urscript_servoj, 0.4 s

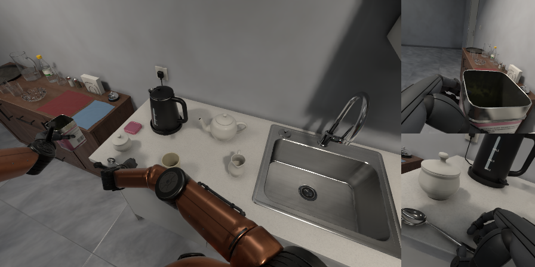R joints -8 108 47 38 47 -61 -37, 663 99 4, 41 30 -86, 57 -82 -1, 13, tips 14 22 91, 14 57 91, 5 36 63, -9 34 56. L joints 11 50 -1 85 12 -22 38, 719 264 243, 68 -47 -57, -57 -82 1, 69, tips 12 6 105, 18 -75 106, 3 -76 106, -11 -74 102. Torso joints 298. Camera 56 -30 778, 64 -26 -72, -37 -93 0
servoj([-0.1336, 1.8864, 0.8157, 0.6651, 0.8206, -1.0674, -0.6475]) # right
rq_move(214) # right
set_thumb([0.014, 0.022, 0.091]) # right
set_index([0.014, 0.057, 0.091]) # right
set_middle([0.005, 0.036, 0.063]) # right
set_ring([-0.009, 0.034, 0.056]) # right
servoj([0.1940, 0.8672, -0.0168, 1.4781, 0.2071, -0.3810, 0.6596]) # left
rq_move(38) # left
set_thumb([0.012, 0.006, 0.105]) # left
set_index([0.018, -0.075, 0.106]) # left
set_middle([0.003, -0.076, 0.106]) # left
set_ring([-0.011, -0.074, 0.102]) # left
set_torso([0.298])

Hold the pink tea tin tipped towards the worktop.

servoj([-0.1510, 1.9193, 0.8161, 0.6032, 0.8237, -1.0387, -0.6603]) # right
set_index([0.014, 0.058, 0.092]) # right
servoj([0.1949, 0.8667, -0.0156, 1.4776, 0.2063, -0.3802, 0.6605]) # left
rq_move(86) # left
set_thumb([0.014, -0.036, 0.105]) # left
set_index([0.017, -0.047, 0.102]) # left
set_middle([0.003, -0.060, 0.104]) # left
set_ring([-0.010, -0.068, 0.102]) # left
